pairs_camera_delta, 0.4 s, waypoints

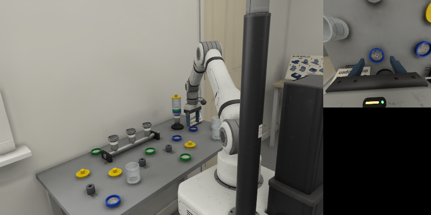R 191 90 1430, 6 95 30, -72 25 -65, 75. Base. Camera 585, -6 -95 -30

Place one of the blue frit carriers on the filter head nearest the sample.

position x=+0 y=+8 z=+2 rotation rx=+0.1 ry=+0.2 rz=+0.0 | base forward=+0 left=+0 turn_left=+0.0
